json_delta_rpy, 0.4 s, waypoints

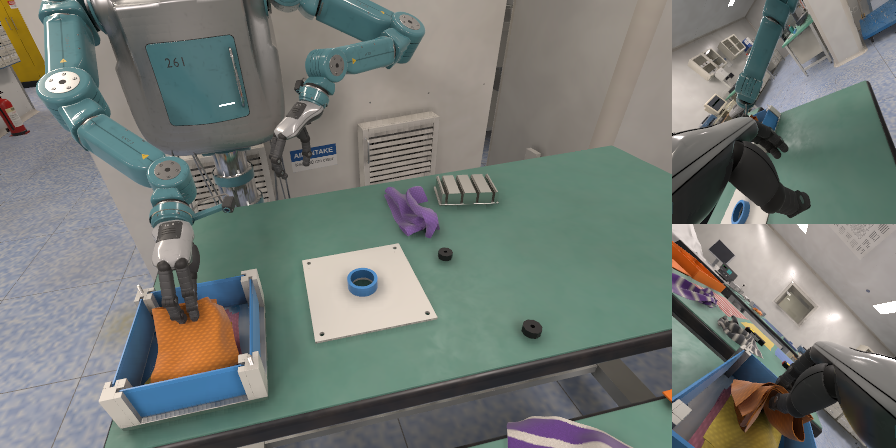R 691 -3 101, 48 1 -88, 88 1 48, 1, tips 14 35 125, 21 51 126, 3 50 127. L 346 185 142, 6 -7 -100, -65 76 -9, 63, tips 15 -8 124, 21 -85 125, 4 -86 125. Base. Camera 1102 175 503, -81 10 -57, 18 98 -8

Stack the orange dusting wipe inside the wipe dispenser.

{"right": {"position": {"x": -11.9, "y": -0.7, "z": -18.0}, "rotation": {"roll": -0.1, "pitch": 4.9, "yaw": 0.0}, "grip": 0.00, "thumb": {"thumb_x": 3.0, "thumb_y": 24.6, "thumb_z": -9.4}, "index": {"index_x": -1.9, "index_y": -16.1, "index_z": -7.1}, "middle": {"middle_x": 1.5, "middle_y": -9.6, "middle_z": -5.2}}, "left": {"position": {"x": 0.0, "y": -0.1, "z": -0.1}, "grip": 0.66, "thumb": {"thumb_x": 0.1, "thumb_y": -0.1, "thumb_z": 0.8}, "index": {"index_x": -0.1, "index_y": 0.2, "index_z": 0.7}, "middle": {"middle_x": 0.2, "middle_y": -0.7, "middle_z": -0.3}}}
